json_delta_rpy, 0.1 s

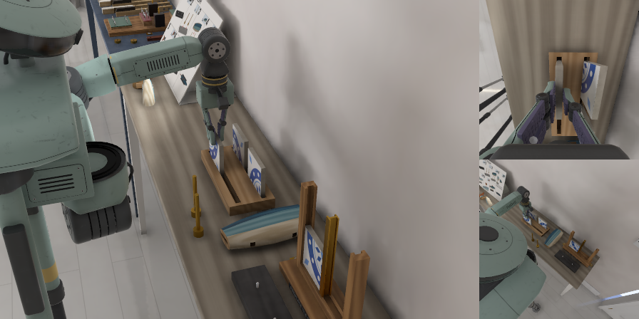R 559 375 112, 0 0 -100, 100 0 0, 12. Base. Camera 209 -955 916, 25 80 -54, 95 -30 0

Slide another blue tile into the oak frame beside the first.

{"arm": {"position": {"x": 0.0, "y": 0.0, "z": 5.0}, "grip": 0.00}}
